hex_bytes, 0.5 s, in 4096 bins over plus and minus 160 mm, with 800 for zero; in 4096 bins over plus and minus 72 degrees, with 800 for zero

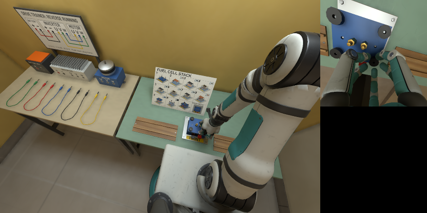R 298 811 294, 0 100 0, 62 0 -79, 33, tips 0 -25 145, 22 -9 145, 15 18 145, -12 20 145, -24 -6 145. Base. Camera 909, 0 86 51, 100 0 0

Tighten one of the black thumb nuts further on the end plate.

8087FE8457FF8013A5C248007F780E80480380C7F48068037EF7FE8017F47F1807800800800
